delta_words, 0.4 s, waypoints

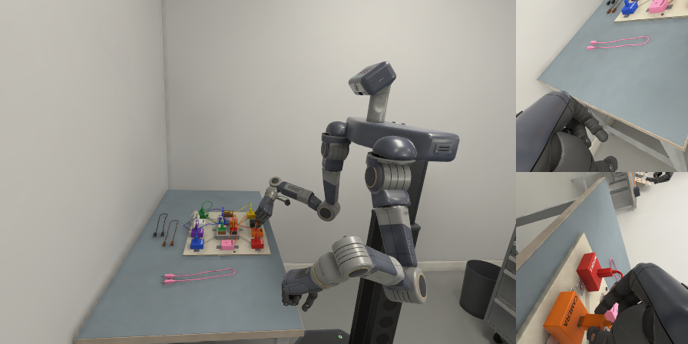R 32 619 1241, -55 81 -18, 13 -13 -98, 5, tips 15 32 124, 16 60 126, 7 45 63, -10 43 56, -22 42 51. L 134 520 601, 6 99 12, 88 0 -48, 9, tips 14 -30 124, 15 -64 125, 6 -44 74, -10 -40 66, -21 -39 60. Base. Camera 1485, 1 27 96, 100 -5 0

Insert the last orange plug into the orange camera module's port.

R down 3 near 2 tipaway 8 tipleft 1 close 5t503518494i503483493m500500501r500500500l500500500 L near 1 close 1t500499500i499500500m500500500r500500500l500500500 B500500500
